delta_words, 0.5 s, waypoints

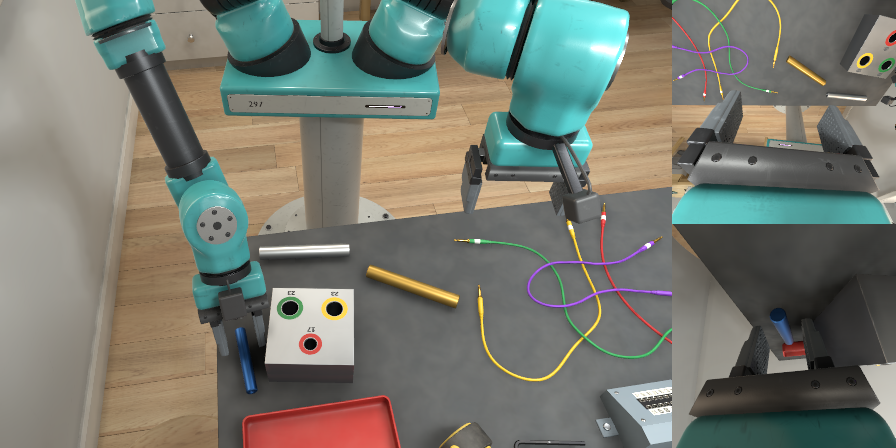R -134 703 363, 14 86 -49, 96 1 29, 43. L 208 456 416, 0 100 0, -100 0 2, 94. Camera 732, 0 77 63, 100 0 0

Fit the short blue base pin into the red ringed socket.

R down 7 tipaway 0 close 40 L right 0
